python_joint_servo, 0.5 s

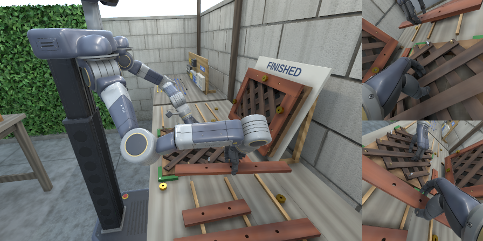R joints 56 59 -56 56 83 -97 -90, 504 -363 104, 0 0 -100, 14 99 0, 45, tips 15 16 124, 24 76 125, 6 77 125, -10 40 61, -21 40 55. L joints 14 55 -96 91 32 -54 43, 417 -111 44, -3 -4 -100, -70 72 -1, 38, tips 15 -20 124, 23 -73 126, 7 -73 125, -10 -43 57, -22 -41 51. Torso joints 632. Base. Camera 274 -841 536, 10 90 -43, 99 -13 -4
right.servo_j([0.981, 1.023, -0.979, 0.985, 1.440, -1.694, -1.566])
right.gripper.move(0.045)
right.move_thumb(0.015, 0.016, 0.124)
right.move_index(0.024, 0.076, 0.125)
right.move_middle(0.006, 0.077, 0.125)
right.move_ring(-0.010, 0.040, 0.061)
right.move_little(-0.021, 0.040, 0.055)
left.servo_j([0.243, 0.955, -1.669, 1.582, 0.559, -0.948, 0.753])
left.gripper.move(0.038)
left.move_thumb(0.015, -0.020, 0.124)
left.move_index(0.023, -0.073, 0.126)
left.move_middle(0.007, -0.073, 0.125)
left.move_ring(-0.010, -0.043, 0.057)
left.move_little(-0.022, -0.041, 0.051)
torso.move(0.632)
base.move(0.000, 0.000, 0.000)

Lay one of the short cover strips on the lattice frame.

right.servo_j([1.261, 0.769, -1.010, 1.689, 1.130, -1.525, -0.637])
right.gripper.move(0.030)
right.move_thumb(0.016, 0.031, 0.122)
right.move_index(0.023, 0.069, 0.124)
right.move_middle(0.006, 0.069, 0.123)
right.move_ring(-0.010, 0.041, 0.057)
right.move_little(-0.021, 0.041, 0.052)
left.servo_j([0.323, 1.063, -1.603, 1.710, 0.640, -1.094, 0.814])
left.gripper.move(0.060)
left.move_thumb(0.015, -0.009, 0.125)
left.move_index(0.023, -0.084, 0.125)
left.move_middle(0.006, -0.084, 0.125)
left.move_ring(-0.010, -0.040, 0.065)
left.move_little(-0.021, -0.039, 0.058)
torso.move(0.630)
